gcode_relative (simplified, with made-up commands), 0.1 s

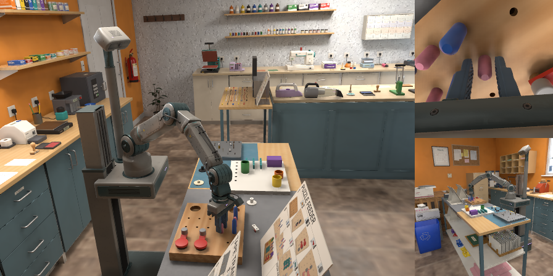R 515 -438 59, -1 0 -100, -55 -83 1, 27. Base. Camera 592 -1513 814, -10 94 -34, 99 9 -4

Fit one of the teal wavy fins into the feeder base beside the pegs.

G91 G1 X-0.1 Y0.0 Z13.1
